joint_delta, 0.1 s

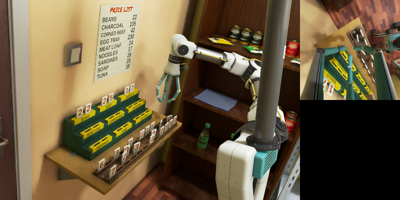R joints 131 58 -102 106 106 -96 -84, 617 -316 132, 3 2 -100, -67 74 0, 28, tips 0 -21 199, 18 10 199, -18 10 199. Torso joints 179. Base. Camera -80 733 711, 54 -72 -43, -74 -65 17

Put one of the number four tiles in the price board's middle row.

R490585484596474503515501t500501500i500501500m501500500 B500500500
